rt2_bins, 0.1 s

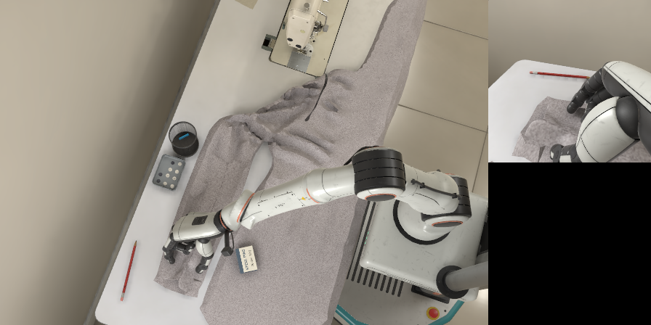R 651 338 28, -1 57 -82, 100 1 -1, 38, tips 21 25 177, 22 107 178, 9 62 106, -14 57 94, -30 56 85. Camera 434 474 1716, 9 -27 -96, -95 -32 0

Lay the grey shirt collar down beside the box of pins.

0 128 127 138 129 125 127 184 128 128 128 128 128 128 128 128 128 128 128 128 128 128 128
